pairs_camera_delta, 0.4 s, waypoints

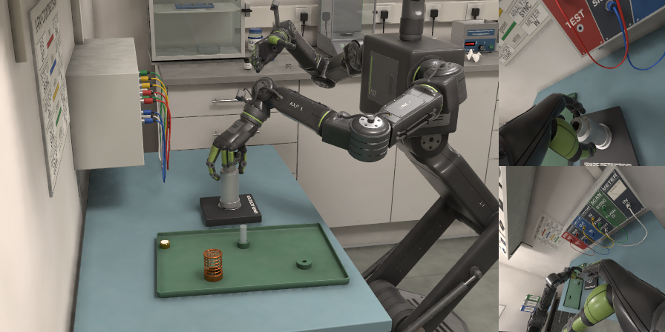R 73 -336 1930, 30 40 -87, -92 36 -16, 96, tips 15 -12 123, 21 106 124, 4 106 125, -13 107 122, -28 104 102. L -53 14 1652, -1 94 35, 86 -18 49, 56, tips 15 -11 125, 24 -83 126, 7 -83 126, -10 -40 66, -21 -39 60. Base. Camera 1519, 0 -93 -36

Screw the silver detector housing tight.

R: position x=+0 y=+0 z=+0 rotation rx=+0.0 ry=+0.0 rz=+0.1 | L: position x=-1 y=+0 z=-2 rotation rx=-0.4 ry=-28.8 rz=-11.1 grip=-1 thumb thumb_x=+0 thumb_y=+0 thumb_z=+0 index index_x=+0 index_y=+0 index_z=+0 middle middle_x=-1 middle_y=-1 middle_z=+0 ring ring_x=+0 ring_y=+0 ring_z=+0 little little_x=+0 little_y=+0 little_z=+0 | base forward=+0 left=+0 turn_left=+0.0
